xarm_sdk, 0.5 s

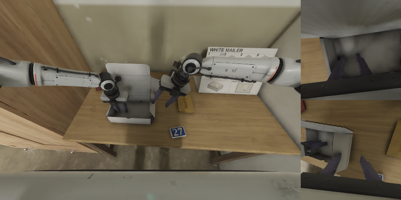R 461 -56 119, 3 35 -94, -6 -93 -35, 68. L 480 180 16, 7 -3 -100, -5 -100 2, 40. Base. Head 0 53. Camera 141 -1 562, 61 0 -79, 0 -100 0
right.set_servo_cartesian([461.2, -55.6, 118.7, -159.3, -0.3, -3.7])
right.set_gripper_position(453)
left.set_servo_cartesian([480.2, 179.6, 15.7, 178.7, -4.1, -3.0])
left.set_gripper_position(266)
base.move(0.0, 0.0, 0.0)
head.move(0.1, 52.7)

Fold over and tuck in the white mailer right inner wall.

right.set_servo_cartesian([465.5, -6.0, 95.3, -158.6, 0.0, -3.7])
right.set_gripper_position(407)
left.set_servo_cartesian([478.2, 180.8, -2.9, 177.2, -4.0, -3.1])
left.set_gripper_position(265)
